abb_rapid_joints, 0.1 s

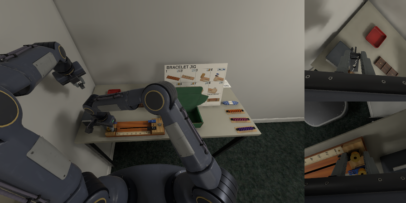R joints -43 69 20 68 -33 66 88, 376 233 70, 0 0 -100, 27 96 0, 36. L joints -33 18 -49 84 -8 56 -154, 532 351 285, 37 12 -92, 59 -80 14, 23. Torso joints 529. Base. Head -3 50. Camera 50 -2 689, 64 -4 -77, -5 -100 0
T_ROB_R: MoveAbsJ [-43.2,68.6,19.6,68.0,-32.9,66.2,88.5], vmax, fine, tool0;
T_ROB_R: g_MoveTo 35.6;
T_ROB_L: MoveAbsJ [-33.4,18.1,-48.9,84.2,-8.3,55.8,-153.9], vmax, fine, tool0;
T_ROB_L: g_MoveTo 23.2;
Set_torso [529.1];
Set_base [0.0,0.0,0.0];
Set_head [-3.1,50.0];

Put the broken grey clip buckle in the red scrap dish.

T_ROB_R: MoveAbsJ [-43.1,66.2,21.2,67.2,-32.7,69.8,88.7], vmax, fine, tool0;
T_ROB_L: MoveAbsJ [-33.3,18.4,-48.8,84.2,-8.2,55.7,-153.8], vmax, fine, tool0;
T_ROB_L: g_MoveTo 0.0;
